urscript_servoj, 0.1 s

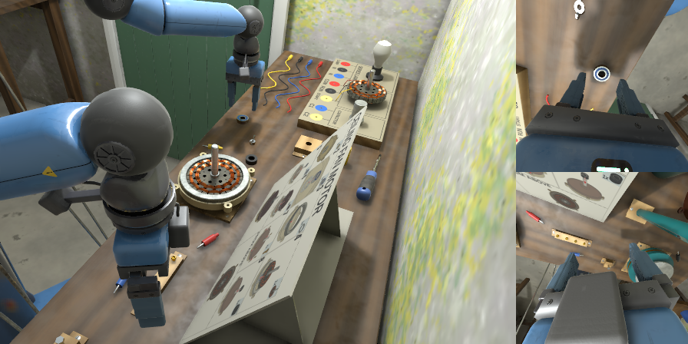R joints 9 -14 123 0 -109 -9, 339 -258 982, 0 0 -100, 0 -100 0, 94. L joints 20 20 62 0 -82 51, 518 374 861, 0 0 -100, -94 33 0, 56. Torso joints 832. Base. Camera 402 -531 1395, 15 74 -65, 99 -13 8
servoj([0.1617, -0.2383, 2.1468, -0.0005, -1.9084, -0.1625]) # right
rq_move(0) # right
servoj([0.3464, 0.3459, 1.0782, -0.0006, -1.4269, 0.8852]) # left
rq_move(104) # left
set_torso([0.832])
set_base([0.000, 0.000, 0.0000])

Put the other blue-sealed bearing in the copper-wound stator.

servoj([0.1607, -0.2372, 2.1457, -0.0007, -1.9087, -0.1616]) # right
servoj([0.3473, 0.3814, 0.9404, -0.0005, -1.3247, 0.8844]) # left
set_base([0.000, 0.000, -0.0002])
